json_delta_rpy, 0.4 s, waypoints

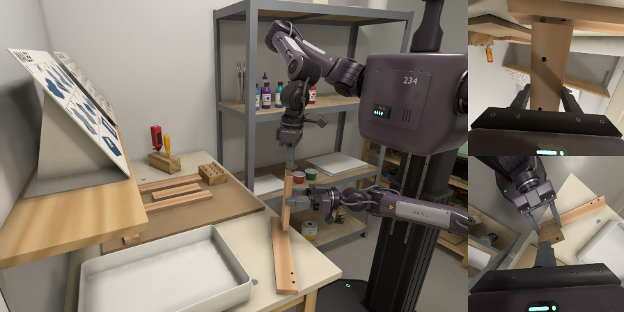R 398 -127 249, 0 0 -100, 76 65 0, 0. L 402 -115 138, 87 -50 1, 50 87 0, 59. Base. Camera 888 497 574, -40 -84 -36, -90 43 -1

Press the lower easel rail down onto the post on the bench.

{"right": {"position": {"x": 0.4, "y": 0.3, "z": -6.2}}, "left": {"position": {"x": 0.2, "y": 0.3, "z": -2.6}, "rotation": {"roll": 0.0, "pitch": -0.1, "yaw": 0.0}, "grip": 0.45}}
